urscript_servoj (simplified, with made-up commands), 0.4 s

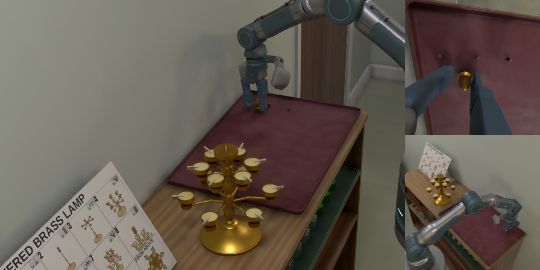R joints 36 53 69 0 64 -92, 565 -386 881, -10 7 -99, -83 55 12, 39. Torso joints 165. Base. Camera 515 1593 1961, 11 -85 -51, -99 -9 -6
servoj([0.6255, 0.9320, 1.2128, 0.0000, 1.1143, -1.6066])
rq_move(144)
set_torso([0.165])
set_base([0.000, 0.000, 0.0000])

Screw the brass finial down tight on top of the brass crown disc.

servoj([0.6239, 0.9322, 1.2146, -0.0042, 1.1056, -1.6028])
rq_move(254)
set_base([0.000, 0.000, 0.0001])
